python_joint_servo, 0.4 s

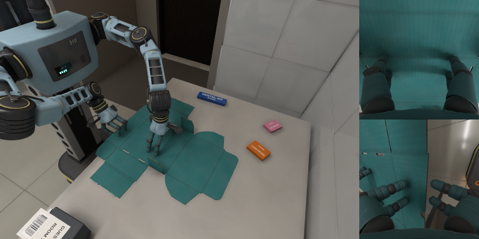R joints 95 23 -119 133 -135 81 120, 374 -54 -9, 53 0 -85, -85 0 -53, 37, tips 19 -26 111, 19 27 111, -19 27 111, -19 -27 111. L joints 95 -1 -114 51 -70 74 -42, 559 -1 14, 0 0 -100, 0 -100 0, 112, tips 19 67 131, 19 -67 131, -19 -67 130, -19 66 131. Torso joints 585. Base. Camera 865 -425 684, -33 61 -72, 86 50 4
right.servo_j([1.664, 0.406, -2.079, 2.313, -2.362, 1.415, 2.093])
right.gripper.move(0.037)
right.move_thumb(0.019, -0.026, 0.111)
right.move_index(0.019, 0.027, 0.111)
right.move_middle(-0.019, 0.027, 0.111)
right.move_ring(-0.019, -0.027, 0.111)
left.servo_j([1.659, -0.026, -1.997, 0.885, -1.221, 1.299, -0.730])
left.gripper.move(0.112)
left.move_thumb(0.019, 0.067, 0.131)
left.move_index(0.019, -0.067, 0.131)
left.move_middle(-0.019, -0.067, 0.130)
left.move_ring(-0.019, 0.066, 0.131)
torso.move(0.585)
base.move(0.000, 0.000, 0.000)

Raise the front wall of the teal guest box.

right.servo_j([1.688, 0.424, -2.060, 2.277, -2.322, 1.386, 2.046])
right.move_thumb(0.019, -0.027, 0.111)
left.servo_j([1.642, -0.033, -2.001, 0.868, -1.221, 1.294, -0.739])
left.gripper.move(0.103)
left.move_thumb(0.019, 0.065, 0.132)
left.move_index(0.019, -0.064, 0.133)
left.move_middle(-0.019, -0.064, 0.132)
left.move_ring(-0.019, 0.066, 0.132)
torso.move(0.582)
